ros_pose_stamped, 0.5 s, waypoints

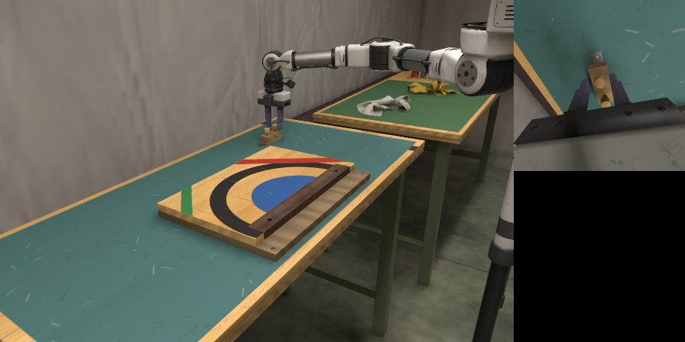R 899 -88 55, 0 0 -100, -100 0 0, 36. Base. Camera 83 1119 488, 55 -74 -39, -81 -59 -3
pose: {position: {x: 0.8987, y: -0.0880, z: 0.0550}, orientation: {x: 0.706, y: -0.708, z: 0.002, w: 0.002}}
gripper: {position: 0.0365}
base: {forward: 0.0000, left: 0.0000, turn_left: 0.000}

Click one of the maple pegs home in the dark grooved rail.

pose: {position: {x: 0.8986, y: -0.0879, z: 0.0552}, orientation: {x: 0.706, y: -0.708, z: 0.001, w: 0.002}}
gripper: {position: 0.0005}
